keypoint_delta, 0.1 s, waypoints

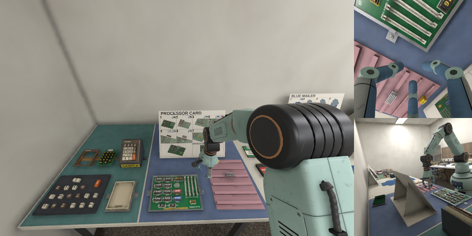R 152 625 417, -1 100 -1, -3 1 100, 40, tips 0 -28 147, 24 14 147, -24 14 147. Base. Camera 690, 0 56 83, 100 0 0

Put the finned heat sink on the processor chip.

R600500507502500498501499507t500500500i500500500m500500500 B500500500
